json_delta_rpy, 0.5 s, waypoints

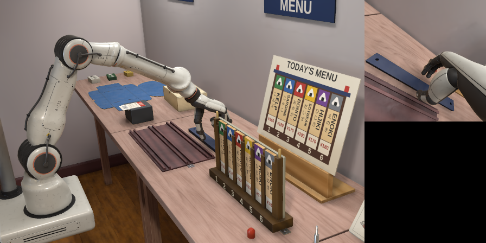R 733 106 47, 1 0 -100, 100 -1 1, 56, tips 21 28 176, 33 105 178, 9 105 178, -14 57 94, -30 56 84. Base. Camera 27 -1364 732, 34 87 -36, 92 -39 -8

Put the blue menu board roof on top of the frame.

{"arm": {"position": {"x": 0.2, "y": -0.1, "z": -32.2}, "rotation": {"roll": 0.1, "pitch": -0.2, "yaw": 0.0}, "grip": 0.32, "thumb": {"thumb_x": 0.1, "thumb_y": 6.3, "thumb_z": 0.0}, "index": {"index_x": 0.0, "index_y": -7.5, "index_z": 0.0}, "middle": {"middle_x": 0.0, "middle_y": -8.0, "middle_z": 0.0}, "ring": {"ring_x": -0.1, "ring_y": 0.1, "ring_z": -0.2}, "little": {"little_x": 0.4, "little_y": 0.0, "little_z": 0.0}}, "base": {"forward": 0.1, "left": 0.1, "turn_left": 0.0}}
